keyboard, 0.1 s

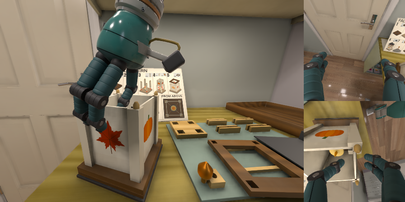R -75 64 172, -37 93 7, -27 -4 -96, 47, tips 0 -33 145, 12 31 146, -12 32 147. L -472 -102 117, -15 64 75, 98 -1 21, 126, tips 0 75 145, 12 -74 147, -12 -74 147. Base. Head 0 14. Camera 215, 0 24 97, 100 0 0

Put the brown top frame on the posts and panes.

R> r2 z3
